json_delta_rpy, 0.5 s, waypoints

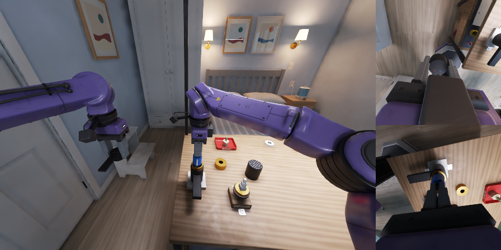R 506 -11 176, -1 0 -100, 100 0 -1, 8. L 443 259 211, 0 0 -100, 0 -100 0, 41. Base. Camera 140 6 502, 87 5 -50, 6 -100 0

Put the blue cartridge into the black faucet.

{"right": {"position": {"x": -0.4, "y": -0.8, "z": -31.4}, "grip": 0.00}, "left": {"position": {"x": 0.3, "y": 0.0, "z": 0.3}, "grip": 0.33}, "base": {"forward": -0.2, "left": 0.0, "turn_left": 0.0}}
